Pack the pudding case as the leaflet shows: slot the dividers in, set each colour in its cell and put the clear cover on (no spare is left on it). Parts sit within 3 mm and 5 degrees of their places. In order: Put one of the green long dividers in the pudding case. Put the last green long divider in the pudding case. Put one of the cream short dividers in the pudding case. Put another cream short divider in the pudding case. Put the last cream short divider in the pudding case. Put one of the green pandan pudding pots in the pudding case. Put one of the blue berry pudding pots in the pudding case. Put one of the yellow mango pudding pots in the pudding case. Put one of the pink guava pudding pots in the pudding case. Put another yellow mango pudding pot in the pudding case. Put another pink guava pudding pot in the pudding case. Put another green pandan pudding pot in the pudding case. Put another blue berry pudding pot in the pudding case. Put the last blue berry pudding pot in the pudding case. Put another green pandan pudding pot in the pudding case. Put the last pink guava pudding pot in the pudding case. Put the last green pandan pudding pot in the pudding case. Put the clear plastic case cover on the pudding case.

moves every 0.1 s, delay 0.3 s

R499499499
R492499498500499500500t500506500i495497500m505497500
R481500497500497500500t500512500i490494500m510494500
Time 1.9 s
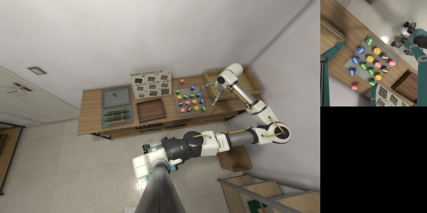C567 R608702361500600500405500467175t500404700i583548700m417548700e639639274

R465500496500493500500t500512500i490494500m510494500
R449502495500489500500t500511500i491495500m509495500
R436503494500487500500t500511500i490495500m510495500
R428503493500486500500t500511500i491495500m509495500
R425503492500485500500t500511500i491495500m509495500
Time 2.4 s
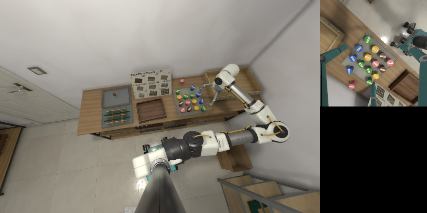C567 R602703360500600500407500463153t500417700i572541700m428541700e639639276

R424503492500485500500t500511500i491494500m509494500
R424504492500485501500t500511500i491494500m509494500
R424504492500485501500t500511500i490494500m510494500
R424504491500485501500t500511500i490495500m510495500
R424504490500484500500t500511500i490495500m510495500e466532561
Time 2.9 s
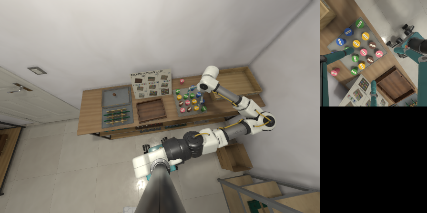C567 R574705358501600500416501446117t500436700i557533700m443533700e636647291

R424503490500484500500t500512500i490494500m510494500
R424503490500484500500t500512500i490494500m510494500
R424503489500485501500t500512500i490494500m510494500e452515555
R424504488500485501500t500512500i489494500m511494500e452500550
R424503487500485500500t500513500i489494500m511494500e452487547
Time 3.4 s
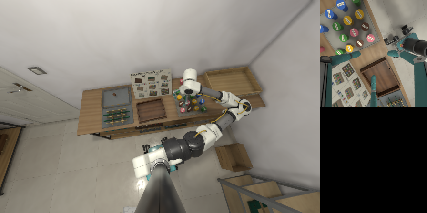C567 R544707354501600500430501429079t500456700i541524700m459524700e624660316

R425503486500485500500t500513500i489494500m511494500e448478544
R425503486500485500500t500513500i489494500m511494500e447474540
R426504485500485501500t500507500i489493500m511493500e442481536
R426503484500484501500t500506500i495497500m505497500e438488533
R426504484500484501500i495497500m505497500e435486529
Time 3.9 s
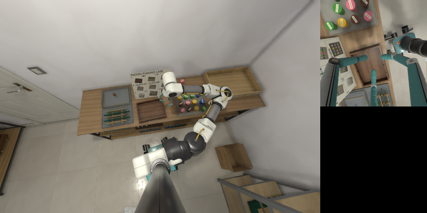C567 R514708350501600500446500416039t500477700i524514700m477514700e603661338

R425503484500484501500t500505498i495497498m505497498e432487525
R425504484500485501500t500509497i488493496m512493496
R425504483500485501500t500502499i498499499m502499499
R426505483501485501500t500497502i503502502m497502502
R426504483501485501500t500495502
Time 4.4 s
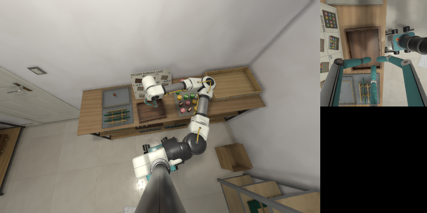C567 R485711344501600500466500406014t500487699i512507699m488507699e576655353

R426504483501485501500i502501501m498501501
R426504483500485501500
R426504484500485500500
R425504484500484500500e429499489
R425504484501484501500e430497485
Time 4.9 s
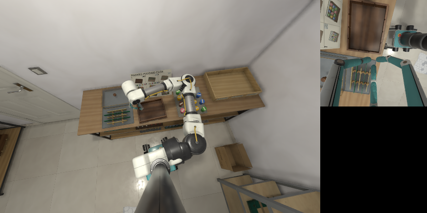C567 R455714338500600500486500401016t500486700i512507700m488507700e546656358

R427504484501485501500
R432503484501486501500
R442502486500488501500
R455502489500491501500
R471501493500494501500
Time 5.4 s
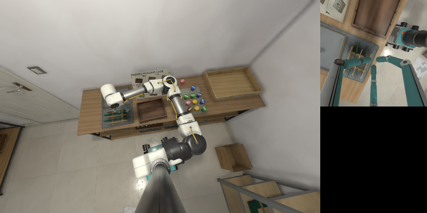C567 R426714332501600500508500400015t500486700i512507699m488507699e517653353

R485500496
hold
hold
hold
hold
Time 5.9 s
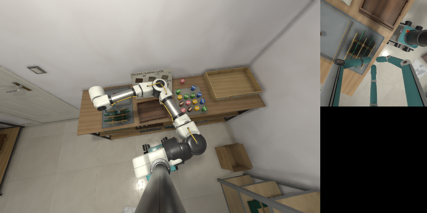C567 R413715330501600500518500402015t500486700i512507699m488507699e502653347

hold
R500499498
hold
R499499498
hold
R499499498
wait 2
B501501500
B506509500
B514521500
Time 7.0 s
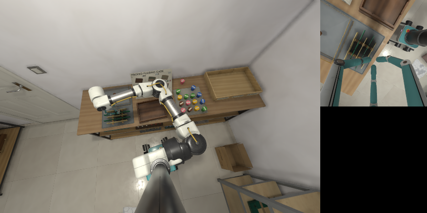C567 R412715329500600500518500402015t500486700i512507699m488507699e502653346

B520530500
B520530499
B513521500
hold
hold
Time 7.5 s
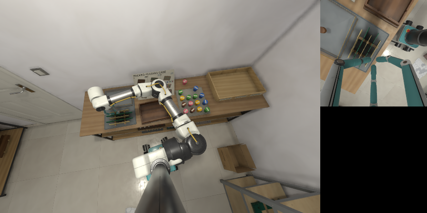C567 R409715328500600500518500402015t500486700i512507699m488507699e499653344

hold
hold
hold
hold
hold
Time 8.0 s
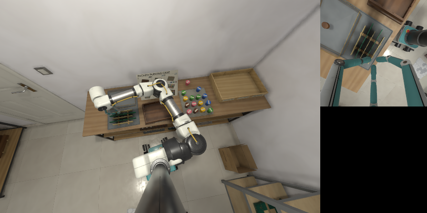C567 R414715330500600500518500402015t500486700i512507699m488507699e504653347

hold
hold
hold
hold
hold
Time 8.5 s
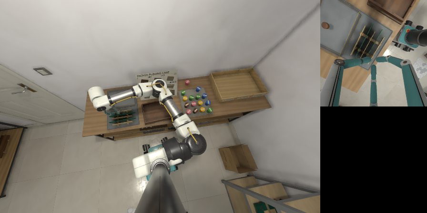C567 R412715329500600500518500402015t500486700i512507699m488507699e501653346

hold
hold
R500502499e500509500
R500508499e499518500
R500516498e498530500
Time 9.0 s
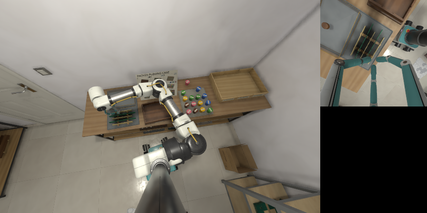C567 R412715329500600500518500402015t500486700i512507699m488507699e502653346

R500524499e497540500
R499531499e497547500
R499537499e497550500
R499537498e497547500
R500532498e498541501
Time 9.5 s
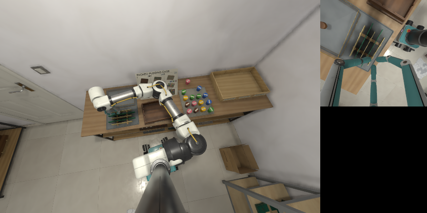C567 R412714329500600500518500402015t500486700i512507699m488507699e502656346

R500529498e498537501
R500524499500500500500e498532502
R499526499e498533502
R499525499e497532503
R500528499e497535503
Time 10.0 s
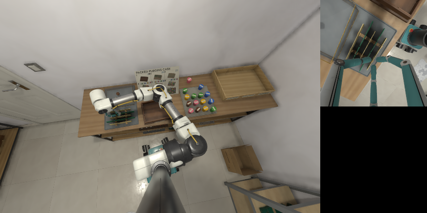C567 R413717325500600500518500402015t500486700i512507699m488507699e502662343

R500526499e497534503
R500524499e497533503
R499523498e497532503
R499522498e496531504
R500517498e495529504
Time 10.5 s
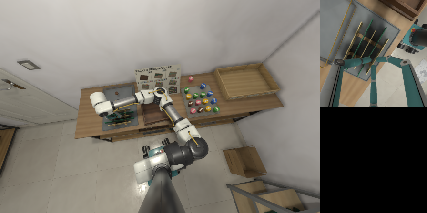C567 R415717321500600499518499402015t500486700i512507699m488507699e503664339

R500510499e496521503
hold
hold
hold
hold
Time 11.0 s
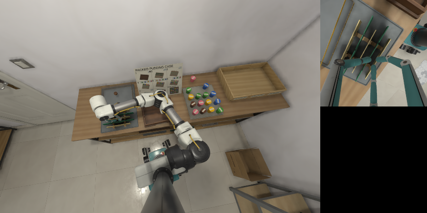C567 R417715314500600499518499402015t500486700i512507699m488507699e503667334

R500507499e502496502
R500514500501500500500e505491504
R501522501e508489506
R501527501e508490506
R501526501e506496504
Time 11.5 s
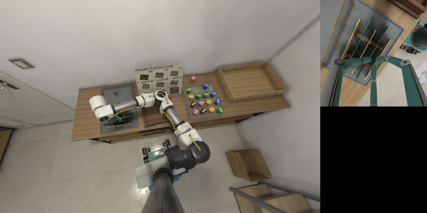C567 R417716314500600500518500402015t500486700i512507699m488507699e503667334

R501521500
R500513499
hold
R500502499
hold
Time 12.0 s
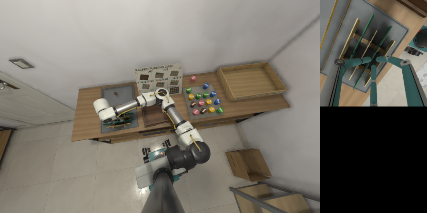C567 R418725315500600500518500402015t500486700i512507699m488507699e506664336

hold
hold
R499506499
R499513499
R499520498
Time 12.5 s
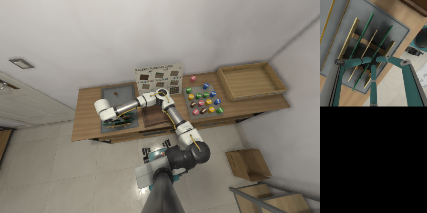C567 R418726315500600500518500402015t500486700i512507699m488507699e506665336

R499522498
R499521498
R500517499
R500511499
hold
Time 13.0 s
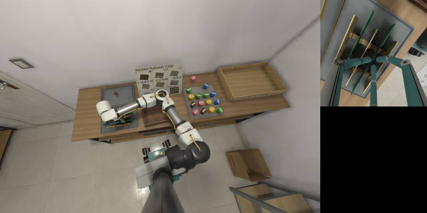C567 R417732315500600500518500402015t500486700i512507699m488507699e506668336

hold
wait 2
Rt500505500i496498500m504498500
hold
Rt500505500i496497500m504497500
Rt500505500i496497500m504497500
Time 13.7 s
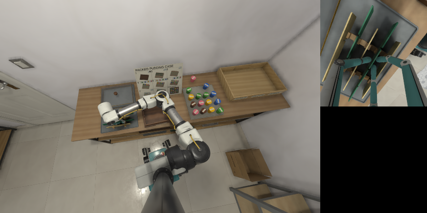C567 R418736315500600500518500402015t500486700i512507699m488507699e507670336

Rt500501500i496497500m504497500
Ri500500499m505497500
Rt500504499i498498499m503498499
Rt500515495i485491493m514492493
Rt500524490i472484486m526484485
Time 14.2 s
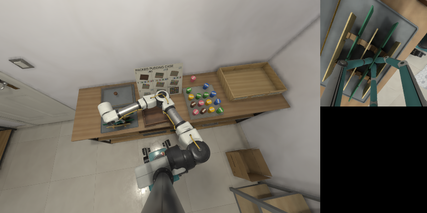C567 R418736315500600500518500402004t500491700i507504700m493504700e507670336

Rt500530486i465479480m534479479
R500494499i467479480
R500485498m532479480
R499473498m532480480
R499461498
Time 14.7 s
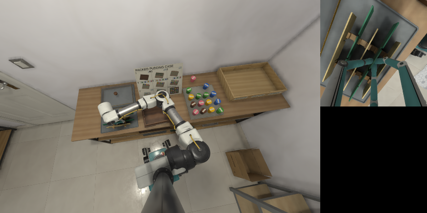C567 R418736315500600500518500402000t500494699i504504699m496504699e507670336

R501457499
R504462500e502475504
R506473501e503477504
Re503484503
Ri468480480
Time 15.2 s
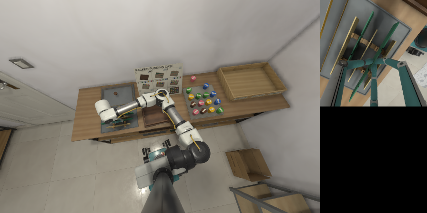C567 R418726315500600500518500402000t500494699i504504699m496504699e506665336

hold
R500498499
hold
R502498499
R510496501
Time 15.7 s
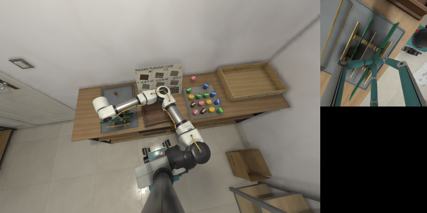C567 R419719315500600500518500402000t500494699i504504698m496504699e507659337

R522493503499500499500
R539493507499499499500e537496516
R554495510e551485520
R565497513e563484521
R571498513500499499500e569489519
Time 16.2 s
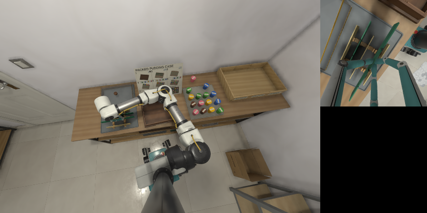C567 R423718316500600500518500402000t500494699i504504698m496504699e510659339

R573499513e572497515
R574500513
R573499514500499499500
R573499513
R572499513
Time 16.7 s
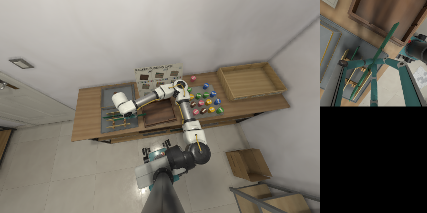C567 R449717321500600500520500402000t500494699i504504698m496504699e534655346

R573499513499499499500
R573499513
R572499513500499499500e578499480
R569502513500499499500
R564506511
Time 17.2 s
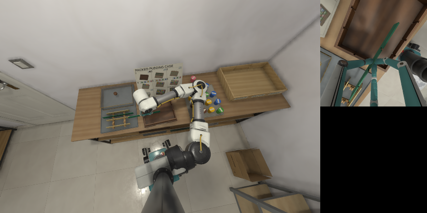C567 R479717327500600500521499402000t500494699i504504698m496504699e564656346

R548512508500499499500
R530515505
R513512502
R504507500
R501502499500500499500
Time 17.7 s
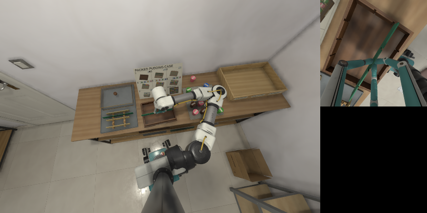C567 R503720333501600499522499402000t500494699i504504698m496504699e592657338

hold
R499499499
hold
hold
hold
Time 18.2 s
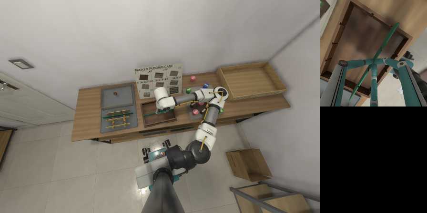C567 R505722333501600499522499403000t500494699i504504698m496504699e595659336

R498499499
hold
hold
R499498498
hold
hold
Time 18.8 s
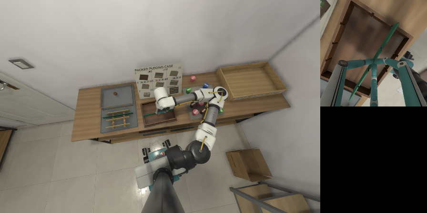C567 R505723333502600499522499403000t500494699i504504698m496504699e595659336

hold
R500503498
R500506498
R500508498
R500507499
R500506498
R500505498
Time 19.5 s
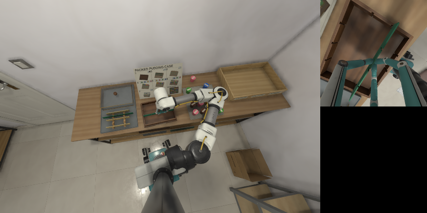C567 R505723333502600499522499403000t500494699i504504698m496504699e595659336

R499503498
R498502499
R498504499
R498506499
R499506498
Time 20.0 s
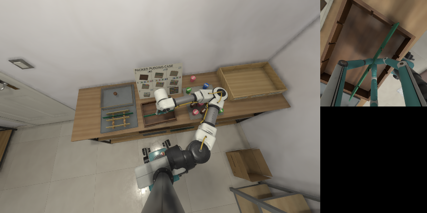C567 R505726333502600499522499403000t500494699i504504698m496504699e595661336

R500504499
R500502499
hold
hold
hold
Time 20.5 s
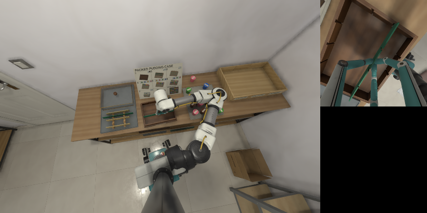C567 R505728333502600499522499403000t500494699i504504698m496504699e595662336

R499503498500500501500
R500507498500500502500
R500512498
R501514499500500502500
R500513499
R500510499
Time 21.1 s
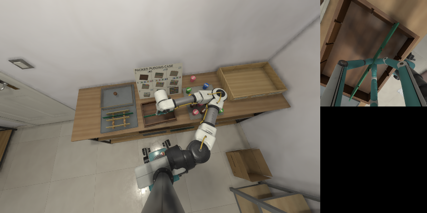C567 R505730333501600499522499403000t500494699i504504698m496504699e596663335

R500506499
hold
hold
hold
hold
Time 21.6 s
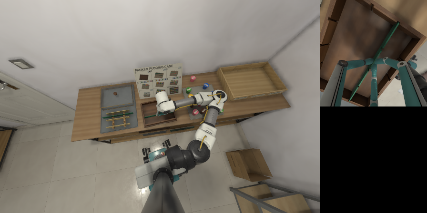C567 R505735333499600499522499403000t500494699i504504698m496504699e597666334

R499498499t500514494i483489492m517489492
Rt500499500i500500501m500500501
R499497499i501500500m499500500
R499495499t500499500i501501500m499501500
R499487499t500499499i501501499m499501499
R497477499t500498499i502501499m498501499
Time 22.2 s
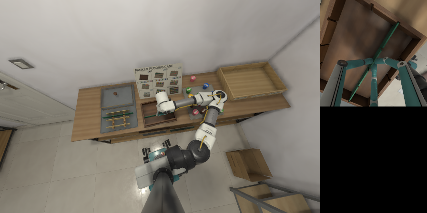C567 R505735333499600499522499403002t500492699i505505700m495505700e597666334

R489466498t500492500i507503500m492503500e490481507
R477462498t500493501i508503501
R459469498
R445481497500501499500m498501500
R435491497i501500500m499500500
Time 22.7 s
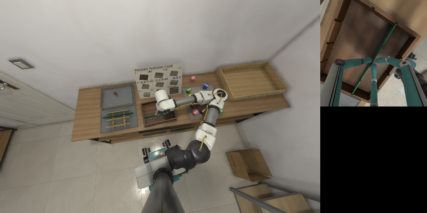C567 R504728333499600499522500403014t500485699i510507699m489507699e596663335

R431496497501501499500
R430498497
R430498496501501500500e432497512
R430498496
R430498496
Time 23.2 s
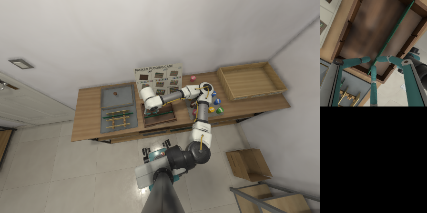C567 R482721332500600499521499402020t500483700i514509700m486509700e574659344

R430498496
R430498497501501501500
R430498497
R430498497
R430499496500501501500
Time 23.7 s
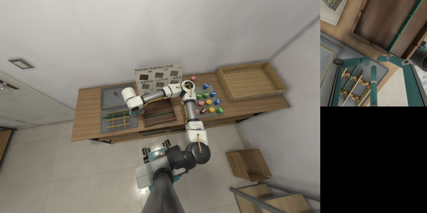C567 R454721331501600499521499402020t500483700i514509700m486508700e546658347

R432500496e437496481
R437507496
R445515497501501500500
R461521498
R477522498
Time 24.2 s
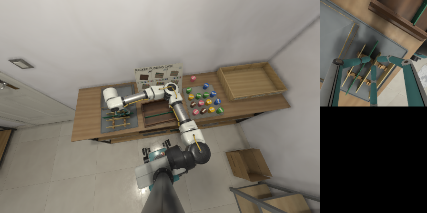C567 R427721330500600499519499402020t500483700i514509700m486508700e520658342

R490515499
hold
R499502499
hold
hold
